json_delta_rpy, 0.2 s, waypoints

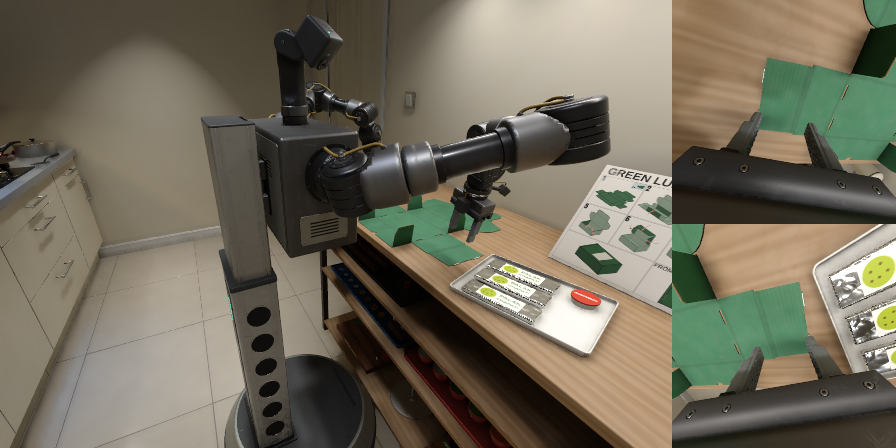R 473 -187 88, 1 19 -98, -2 -98 -19, 60. L 480 315 87, -1 -19 -98, -2 -98 19, 60. Base. Camera -210 -781 499, 39 82 -42, 90 -43 -1

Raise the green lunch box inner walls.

{"right": {"position": {"x": 7.0, "y": -7.5, "z": -44.3}, "rotation": {"roll": -2.8, "pitch": 0.2, "yaw": -0.3}}, "left": {"position": {"x": 7.1, "y": 6.7, "z": -43.9}, "rotation": {"roll": 2.7, "pitch": -0.4, "yaw": 0.0}}}
